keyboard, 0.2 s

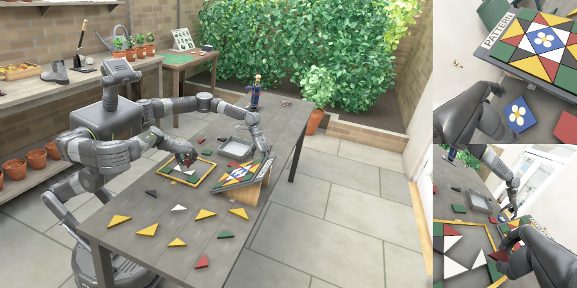R -76 722 1125, 29 95 11, 89 -31 32, 21, tips 15 25 124, 24 60 125, 6 63 125, -11 43 56, -22 42 51. L 269 774 1241, 0 100 0, -51 0 86, 86, tips 15 3 124, 24 -97 125, 6 -97 125, -10 -41 66, -21 -39 59. Base. Camera 823, 4 48 87, 100 -7 0

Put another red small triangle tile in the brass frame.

R> x15 B -5 -19 0.0
